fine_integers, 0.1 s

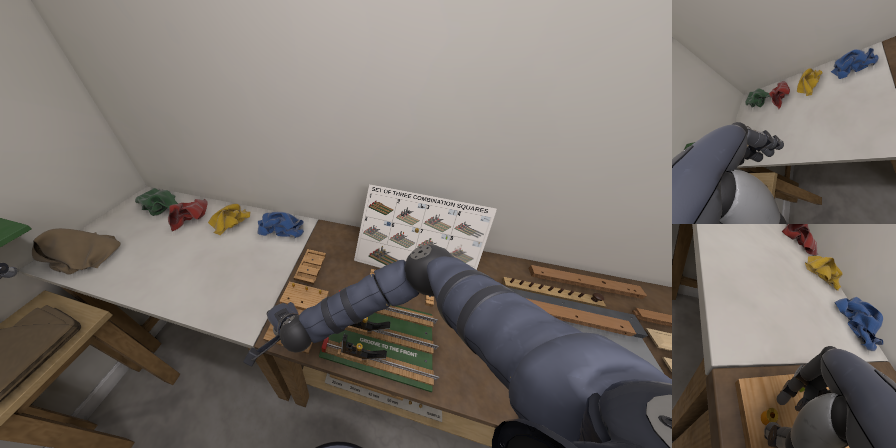R 477 62 27, 6 2 -100, 94 35 7, 10, tips 15 29 125, 15 64 126, 6 43 74, -10 40 66, -22 39 59. L 372 371 479, 0 0 -100, -100 0 0, 96, tips 15 12 123, 21 -106 124, 4 -106 125, -13 -107 122, -28 -104 102. Base. Camera 131 -20 746, 72 -18 -68, -24 -97 0
47707,6242,2715,17731,25469,838,1017,1515,2862,12464,1547,6445,12574,619,4313,7413,-976,4020,6585,-2155,3906,5943,37162,37052,47863,22217,-22200,15,9600,1508,1200,12308,2108,-10566,12423,399,-10620,12530,-1252,-10690,12154,-2812,-10437,10222,0,0,0

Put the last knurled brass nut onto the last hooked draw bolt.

47640,6344,1655,17732,25467,849,1048,1559,2896,12487,1536,6422,12571,661,4354,7353,-977,4021,6599,-2137,3907,5946,37171,37092,47852,22215,-22199,24,9600,1507,1200,12308,2108,-10566,12423,399,-10619,12530,-1252,-10690,12154,-2813,-10437,10222,1,-2,-1
